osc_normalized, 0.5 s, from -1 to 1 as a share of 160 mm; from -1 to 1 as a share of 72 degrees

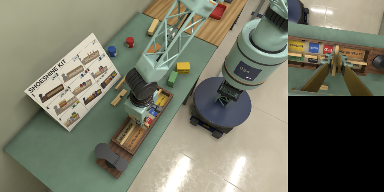R 765 -327 907, 1 0 -100, 100 0 1, 10. Camera 1062 -119 1814, -40 -27 -88, -55 83 0

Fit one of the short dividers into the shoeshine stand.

[-0.019, 0.005, -0.011, 0.000, 0.000, 0.000, 1.00]
